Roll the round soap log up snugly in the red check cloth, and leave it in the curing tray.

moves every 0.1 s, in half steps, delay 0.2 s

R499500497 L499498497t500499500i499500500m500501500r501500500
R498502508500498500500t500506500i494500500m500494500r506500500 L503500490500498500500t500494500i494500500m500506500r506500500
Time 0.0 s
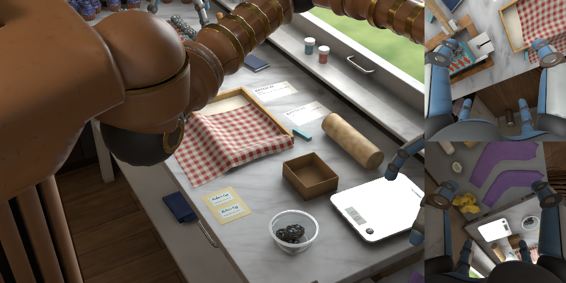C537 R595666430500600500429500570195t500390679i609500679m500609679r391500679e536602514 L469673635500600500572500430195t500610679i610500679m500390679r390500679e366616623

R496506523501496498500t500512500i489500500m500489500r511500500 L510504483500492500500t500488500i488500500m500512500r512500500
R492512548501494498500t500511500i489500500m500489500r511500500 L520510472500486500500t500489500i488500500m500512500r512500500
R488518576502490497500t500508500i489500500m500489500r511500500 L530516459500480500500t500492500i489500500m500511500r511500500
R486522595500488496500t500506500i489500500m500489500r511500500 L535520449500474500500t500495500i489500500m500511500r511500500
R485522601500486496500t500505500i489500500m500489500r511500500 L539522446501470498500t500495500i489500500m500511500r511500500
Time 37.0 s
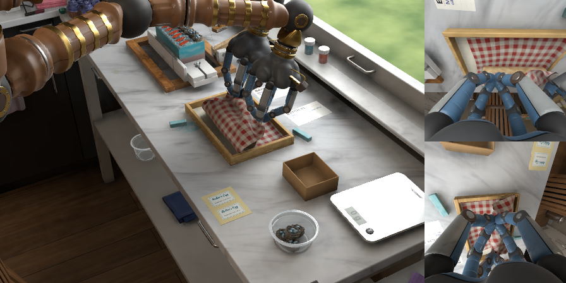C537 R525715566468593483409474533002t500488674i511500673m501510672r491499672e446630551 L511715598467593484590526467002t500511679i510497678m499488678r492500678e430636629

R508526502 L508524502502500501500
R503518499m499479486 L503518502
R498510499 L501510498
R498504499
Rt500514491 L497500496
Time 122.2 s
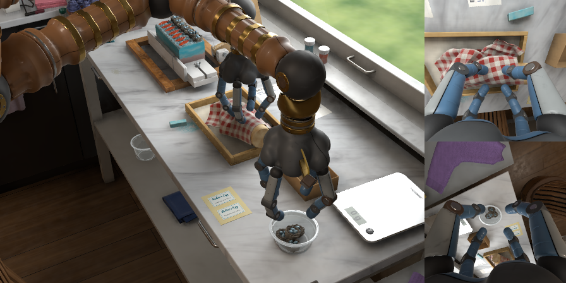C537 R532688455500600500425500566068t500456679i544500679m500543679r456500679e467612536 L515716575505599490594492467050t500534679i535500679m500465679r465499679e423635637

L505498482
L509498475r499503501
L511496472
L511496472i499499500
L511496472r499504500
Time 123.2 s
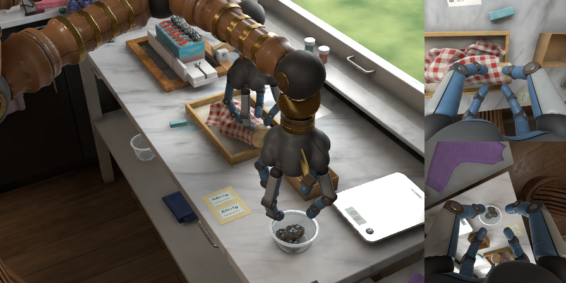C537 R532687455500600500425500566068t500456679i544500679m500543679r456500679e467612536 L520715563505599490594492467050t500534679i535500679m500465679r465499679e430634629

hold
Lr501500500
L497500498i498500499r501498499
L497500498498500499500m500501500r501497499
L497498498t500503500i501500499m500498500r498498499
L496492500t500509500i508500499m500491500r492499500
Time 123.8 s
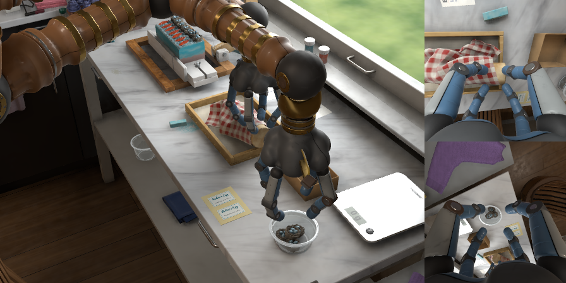C537 R532688455500600500425500566068t500456679i544500679m500543679r456500679e467612536 L522715561505599490594492467050t500534679i535500679m500465679r465502679e432633626

L494486503t500514500i516500499m500486500r486500500
L492482510498500499500t500516500i519500500m500483500r483500500
L489484515t500516500i518500501m500484500r483500500
L489492519i511500501
L489498519t500505500
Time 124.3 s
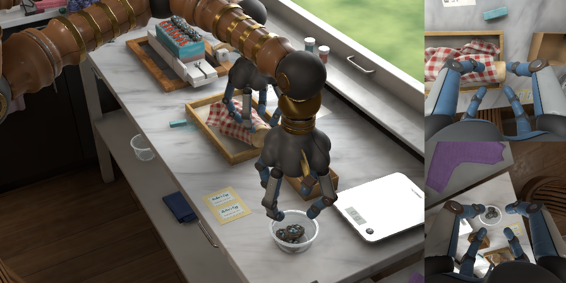C537 R532688455500600500425500566068t500456679i544500679m500543679r456500679e467612536 L521712561506599489594491467076t500549679i548500678m500452679r453500679e431632628

L489502519
L488502518
L488500518500502500500
L488500521
L488500521
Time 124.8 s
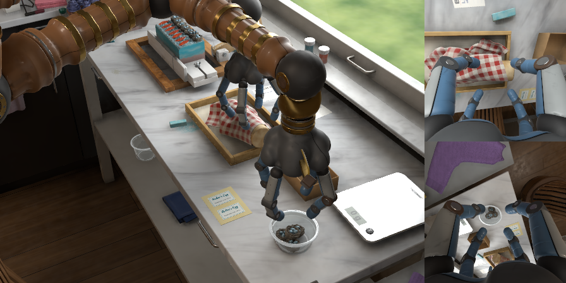C537 R532688455500600500425500566068t500456679i544500679m500543679r456500679e467612536 L519712567506599489594491467097t500559679i558500679m500442679r442500679e428632632

L489500519
L489500519500502500500
L489502519
L490504517
L489508515e494518503
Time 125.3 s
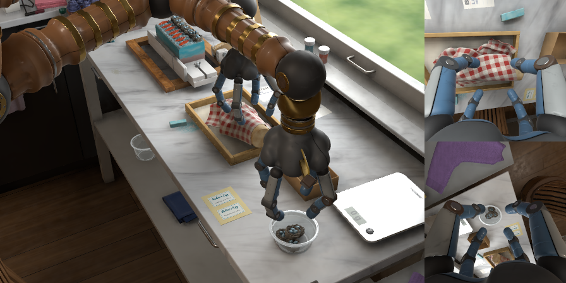C537 R532688455500600500425500566068t500456679i544500679m500543679r456500679e467612536 L516712572506599489594491466097t500559679i559500679m500442679r442500679e424632637

L492522510
L495536504
L497540501
L499536497
L499532497
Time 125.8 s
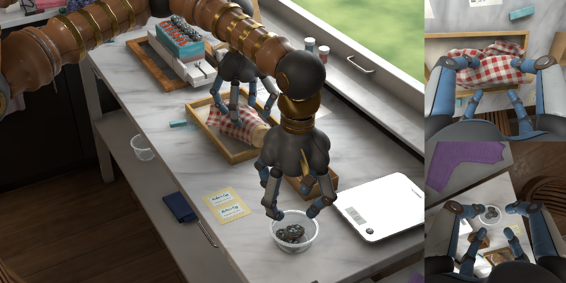C537 R532688455500600500425500566068t500456679i544500679m500543679r456500679e467612536 L514718576505599488593491466097t500559679i559500679m500442679r442500679e421636638

L497530498
L498528499
L498526499
L498520499
L498514499
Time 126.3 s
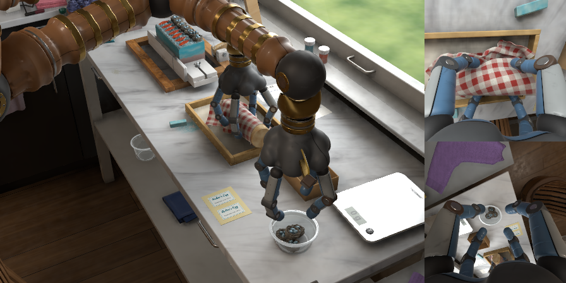C537 R532688455500600500425500566068t500456679i544500679m500543679r456500679e467611536 L515727576505599489593491465097t500559679i559500679m500442679r442500679e422641637

L497510498
Lm500499500
Lm500498501
Lt500497500i498500500m500502501r503500500
Lt500492500i492500500m500508500r508500500
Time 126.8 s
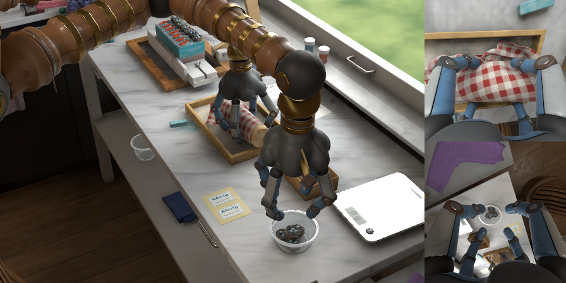C537 R532688455500600500425500566068t500456679i544500679m500543679r456500679e467611536 L515730576505599489593491465097t500559679i558500679m500442678r441500679e422643636

Lt500488500i488500500m500512500r512500500
Lt500489500i489500500m500511500r511500500
Lt500497499i496500499m500505499r505500499
Lt500493498i491500498m500510498r509500498
Lt500490497i488500497m500514496r513500496
hold
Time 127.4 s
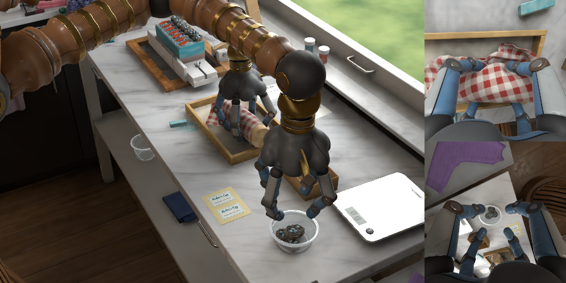C537 R532688455500600500425500566068t500456679i544500679m500543679r456500679e467612536 L515731576505599489593491466077t500548679i548500679m500452679r452500679e422643636

L498498499i490499498
Lt500492498i491498498m502509498r510503497
hold
hold
Lr509504498
Lt500495499i494498499m502507498r507504498
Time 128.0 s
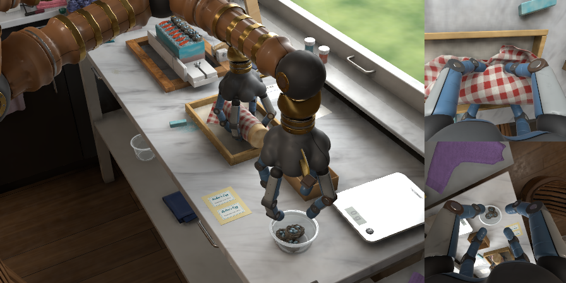C537 R532687455500600500425500566068t500456679i544500679m500543679r456500679e467611536 L515731576505599489593491466066t500543678i542502677m498458678r457496678e422643636

L499496497t500496499i496498499m502505499r506504499
Lt500497499i497498500m502504499r505504499
Lt500498499i498498500m503503499r504504499
L498496499t500498500i499498501m503502500r503504500
Lt500499500i500498500m503501500r502504500
hold
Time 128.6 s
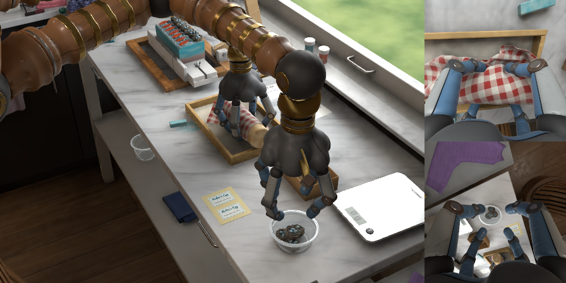C537 R532687455500600500425500566068t500456679i544500679m500543679r456500679e467611536 L515731576505599489593491466067t500544678i542502678m497457678r456496678e422643636

Lt500499500i501498501m502501500r501504500
hold
hold
L498496499500500500500i500499500
L498494499
L498490499502500501500
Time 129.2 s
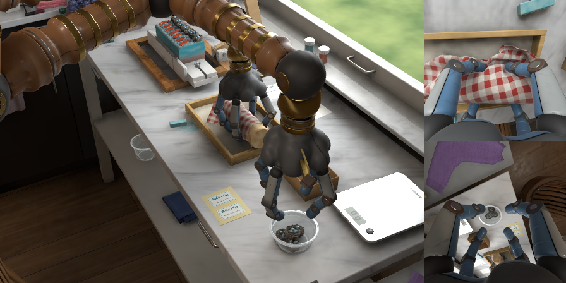C537 R532688455500600500425500566068t500456679i544500679m500543679r456500679e467611536 L515731576505599489593491465070t500545679i543501679m499455679r455497680e422643636

L497482498503500502500
L497476498503500502500
L497470498506500501500
L497464498508500502500
L498462499507500504500
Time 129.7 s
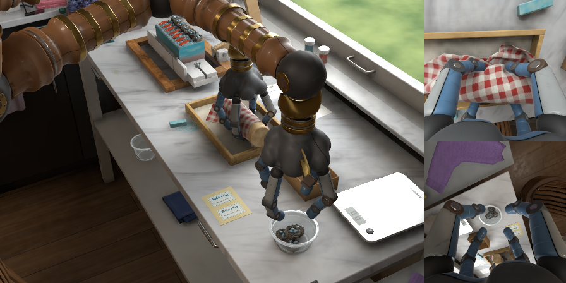C537 R532688455500600500425500566068t500456679i544500679m500543679r456500679e467611536 L515729576504600491594493465071t500545679i545502679m499455679r454497680e423641636

L498464499507500504500
L498466499507498504500
L498472499505498503500
L498478499
L498484499502500501500
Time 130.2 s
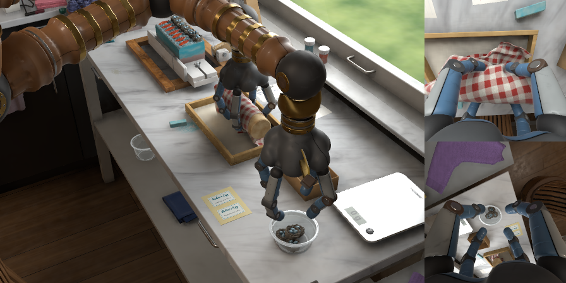C537 R532688455500600500425500566068t500456679i544500679m500543679r456500679e467611536 L514720576501600498594498466071t500545679i545502679m499455679r454497680e426634634

hold
hold
hold
hold
L496496500
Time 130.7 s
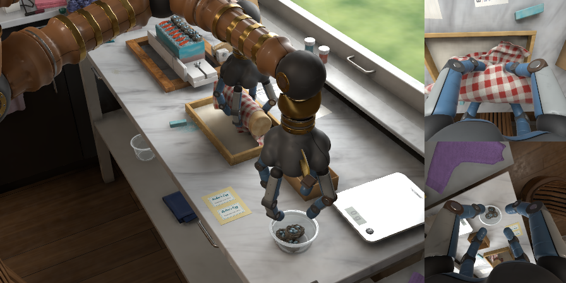C537 R532688455500600500425500566068t500456679i544500679m500543679r456500679e467611536 L514718576500600500594500466071t500545679i545502679m499455679r454497680e427632633

hold
L496496500
hold
hold
hold
hold
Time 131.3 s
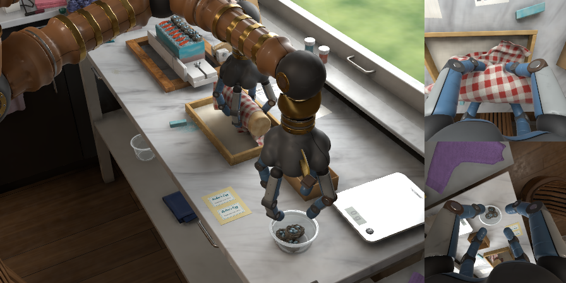C537 R532688455500600500425500566068t500456679i544500679m500543679r456500679e467611536 L514718576500600500594500466071t500545679i545502679m499455679r454497680e427632633

L498490499
L497486501
L498478503
L497470505
L497462505
L497456510
L498452512
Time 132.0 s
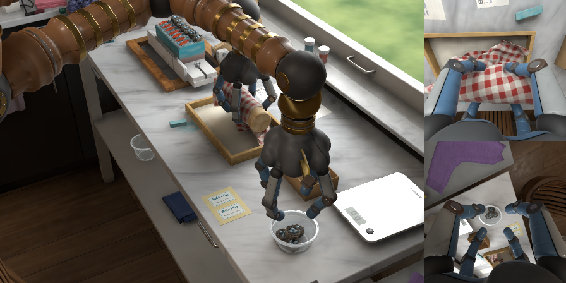C537 R532688455500600500425500566068t500456679i544500679m500543679r456500679e467611536 L514715577500600500594500466071t500545679i545502679m499455679r454497680e427630634

L497450514501498503500
L496446516
L496444516
L496446516500500500500
L497448514
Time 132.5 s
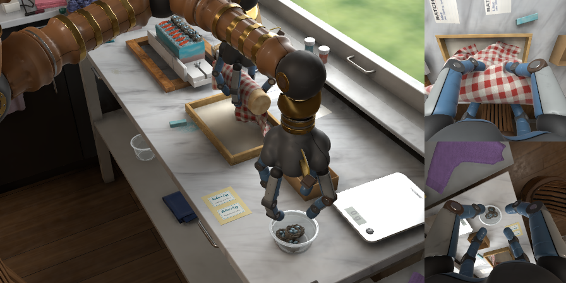C537 R532688455500600500425500566068t500456679i544500679m500543679r456500679e467611536 L514704580500600500594500467071t500545679i545502679m499455679r454497680e425623636

L496452511
L496458511
L497470510
L497480505
hold
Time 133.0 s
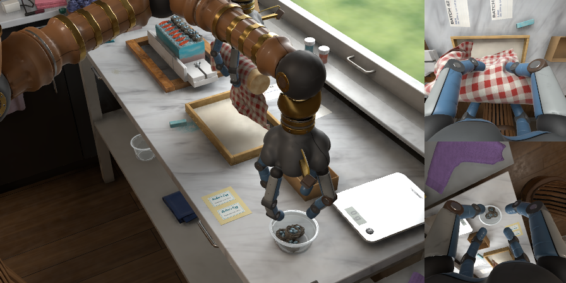C537 R532688455500600500425500566068t500456679i544500679m500543679r456500679e467611536 L514690585500600500594500467071t500545679i545502679m499455679r454497680e423617638

L498492499
hold
hold
hold
hold
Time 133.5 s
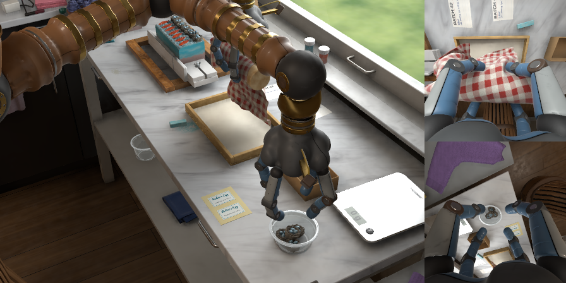C537 R532688455500600500425500566068t500456679i544500679m500543679r456500679e467611536 L514688586499600500594500467071t500545679i545502679m498455679r454497680e423615638

hold
hold
hold
hold
hold
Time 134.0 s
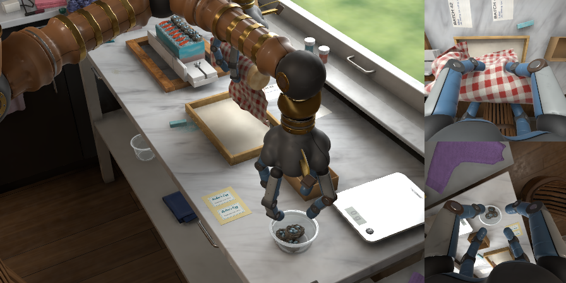C537 R532688455500600500425500566068t500456679i544500679m500543679r456500679e467611536 L514688586499600500594501467071t500545679i545502679m498455679r454497680e423615638

hold
hold
hold
hold
hold
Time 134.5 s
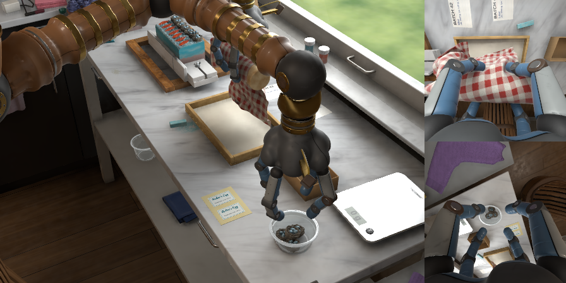C537 R532688455500600500425500566068t500456679i544500679m500543679r456500679e467611536 L514688586499600500594501467071t500545679i545502679m498455679r454497680e423615638

hold
hold
hold
hold
hold
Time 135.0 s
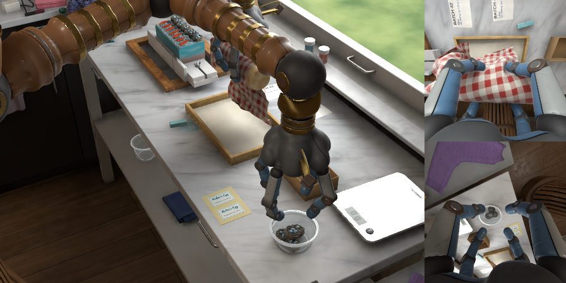C537 R532688455500600500425500566068t500456679i544500679m500543679r456500679e467611536 L514688586499600500594501467071t500545679i545502679m498455679r454497680e423615638

hold
hold
hold
hold
hold
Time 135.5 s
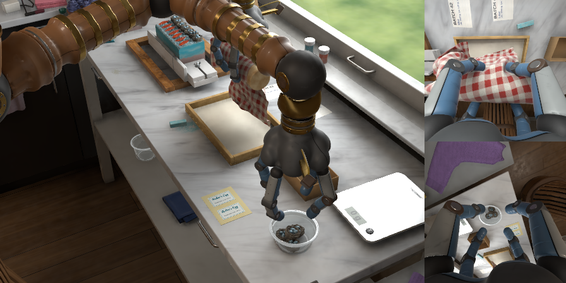C537 R532688455500600500425500566068t500456679i544500679m500543679r456500679e467611536 L514688586499600500594501467071t500545679i545502679m498455679r454497680e423615638

L502494501
L509494505
L517496510
L524496514501498498500
L531496515
L536496518
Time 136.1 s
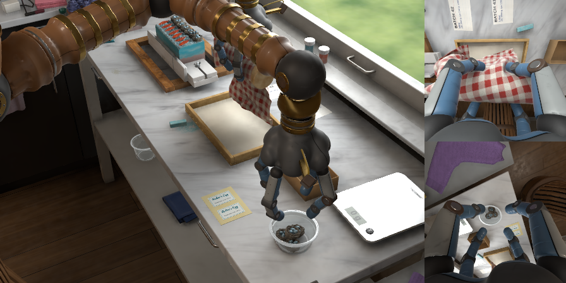C537 R532688455500600500425500566068t500456679i544500679m500543679r456500679e467611536 L517688588499600500594501467071t500545679i545502679m498455679r454497680e424616637

L536500518
L531502518
L524510514
L516516509
L505524503499500497500
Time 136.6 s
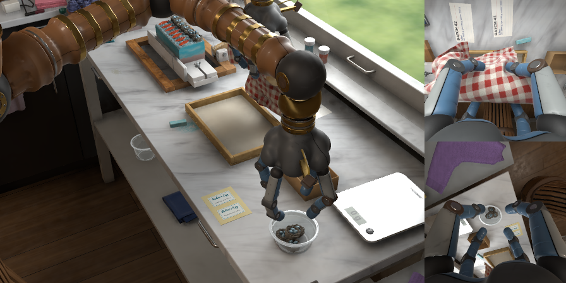C537 R532688455500600500425500566068t500456679i544500679m500543679r456500679e467611536 L527690593499600500595501468071t500545679i545502679m498455679r454497680e429616631

L498530499
L490532497e501532498
L483532493
L476530489
L473528487
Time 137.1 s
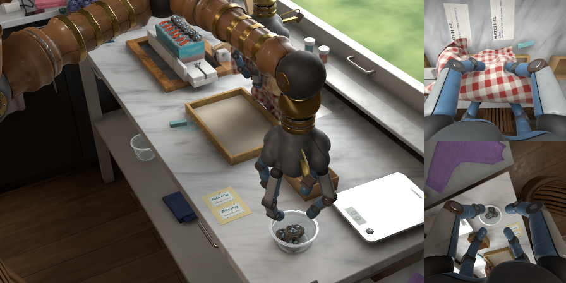C537 R532688455500600500425500566068t500456679i544500679m500543679r456500679e467611536 L528698593500600500595500467071t500545679i546502679m498455679r454497680e430622631

L469528485
L468528484
L469526485
L469526485
L469528485
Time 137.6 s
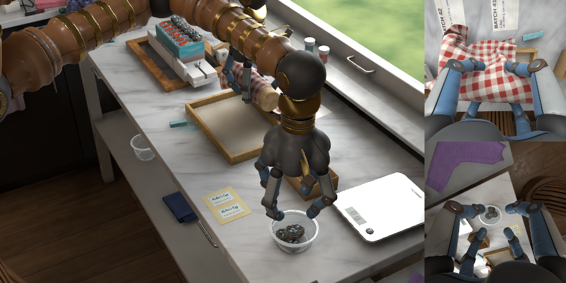C537 R532688455500600500425500566068t500456679i544500679m500543679r456500679e467611536 L521708590501600500595499467071t500545679i546502679m498455679r454497680e426627635

L469528485
L469526485
L469526485
L473526487
L476526489
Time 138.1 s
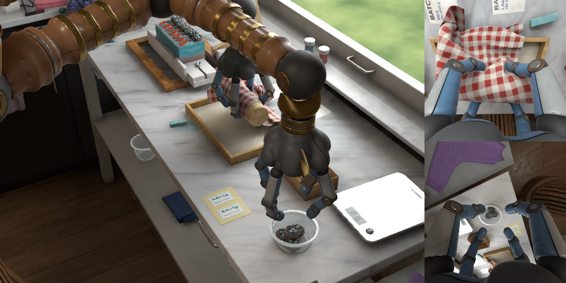C537 R532688455500600500425500566068t500456679i544500679m500543679r456500679e467611536 L512718586501600500595499467071t500545679i546502679m498455679r454497680e423632638

L483524490
L486522492
L490520494
L490518497
L492514498
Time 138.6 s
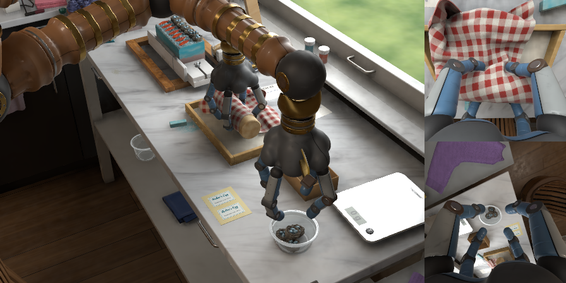C537 R532688455500600500425500566068t500456679i544500679m500543679r456500679e467612536 L508726583500600500595499467071t500545679i546502679m498455679r454497680e421636639

L495510497
L497508498
L498506499
L498502499
L498500499
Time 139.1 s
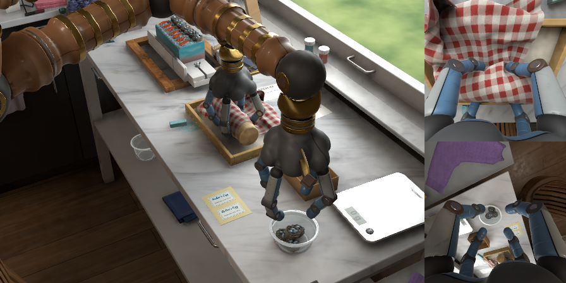C537 R532688455500600500425500566068t500456679i544500679m500543679r456500679e467612536 L507731583500600500595499467071t500545679i546502679m498455679r454497680e420639639

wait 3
L498498499
Lt500502500i503498500m502498500r499503500
Lt500510500i510498500m502490500r491503500
Lt500515499i515498499m502485499r485503499
L497498498t500513499i513498499m501485499r486503499
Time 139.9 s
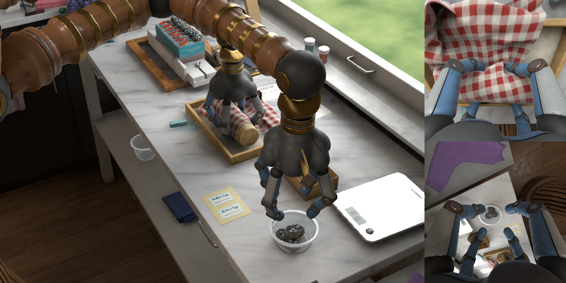C537 R532688455500600500425500566068t500456679i544500679m500543679r456500679e467612536 L507732583500600500595499467072t500546680i546502679m498454679r453497680e420640639

Lm500491499
Lt500502500m500496500r497500500
Li501500500
L498498499
L498490499
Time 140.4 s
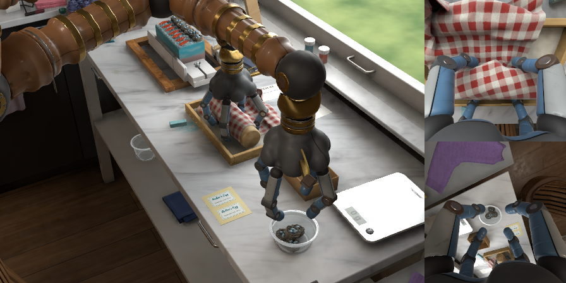C537 R532688455500600500425500566068t500456679i544500679m500543679r456500679e467612536 L507732583501600500595499467104t500562679i562500679m500438678r438500679e420640639

L498480499
L497468498
L497462498502500501500
L498458499
L498458499t500497500i497500500m500503500r503500500
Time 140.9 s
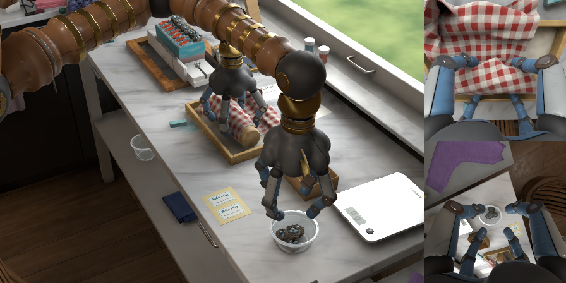C537 R532688455500600500425500566068t500456679i544500679m500543679r456500679e467612536 L507727583501600500595499467104t500561679i562500679m500438679r438500679e420638639

L497458501501500503500t500492500i492500500m500508500r509500500
L499458502503500502500t500488500i488500500m500512500r512500500
L499458502507500504500t500488500i488500500m500512500r512500500
L498460503507500504500t500499500i498500500m500502500r503500500
L499468502505500503500t500495499i494500499m500507499r508500498
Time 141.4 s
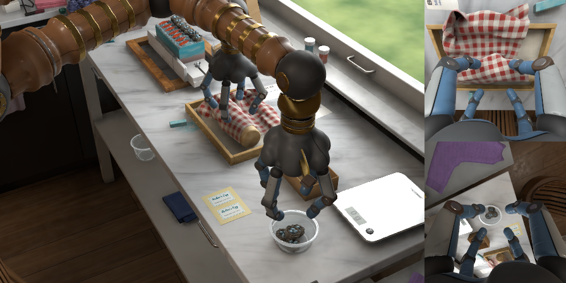C537 R532688455500600500425500566068t500456679i544500679m500543679r456500679e467612536 L507717583500600502595501467090t500554679i555500679m500444679r445500679e421631640

L499478502505500503500t500497500i496500500m500504500r503500500
L500488500t500497499i497500499m500503499r504500499
L498496499t500495498i493500498m500507498r507500498
Lt500499500i500500501m500501500r501500500
Lt500497500i496500500m500504500r503500500
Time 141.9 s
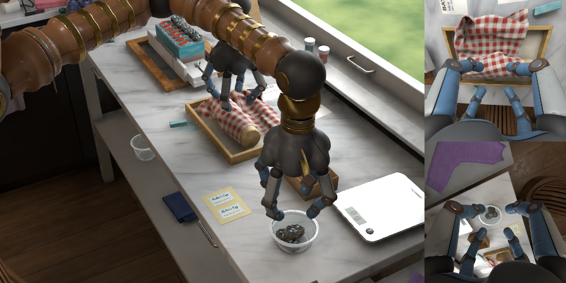C537 R532688455500600500425500566068t500456679i544500679m500543679r456500679e467612536 L507710584497600507594505468073t500546678i547500678m500453678r455500678e423625638

Lt500502502i501500502m500498502r499500502
L502506497499498506500t500501500i499500500m500500501r500500501
L507514495498494515500t500497500i495500499m500505499r505500499
L514522492498492524500t500499500i499500500m500501500r501500500
L516528488499490527500t500497500i495500499m500505499r505500499
L510526490500492521500t500500501i501500501m500499501r498500501
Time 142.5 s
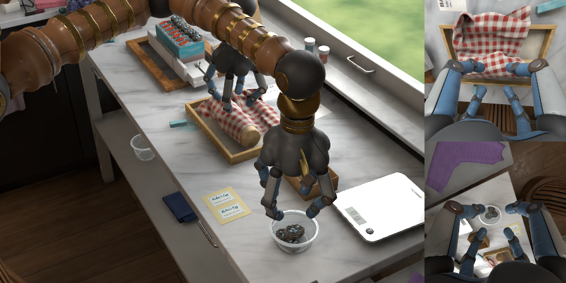C537 R532687455500600500425500566068t500456679i544500679m500543679r456500679e467612536 L507712584491599506595510470068t500544678i543500678m500456679r458500679e426627635

L504522493499496513500
L497518496
L492516498500498500500
L493512501
L496508500
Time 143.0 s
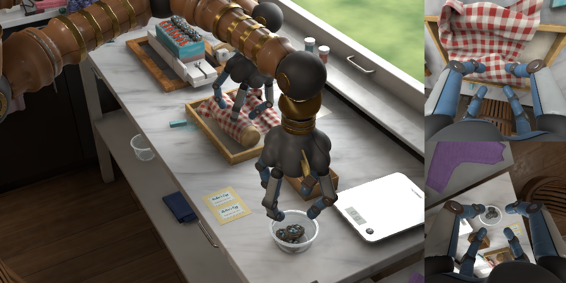C537 R532688455500600500425500566068t500456679i544500679m500543679r456500679e467612536 L510719582474596503593526475065t500542679i542500679m500458679r458500679e434632623

hold
Lr500501500
hold
Lt500500499r500502500
hold
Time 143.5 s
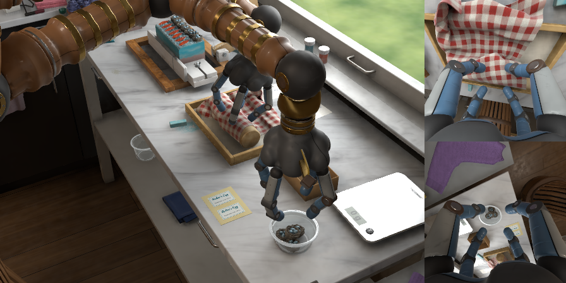C537 R532688455500600500425500566068t500456679i544500679m500543679r456500679e467612536 L509720582474597503593526475065t500542679i543500679m500458679r457498679e434633623

Lr501503500
hold
L498502495502502497500r501504500
L497502489503504490500
L498502483506508485500t500500501
L500502479507508483500r500505500
L500502475508510482500r501505499
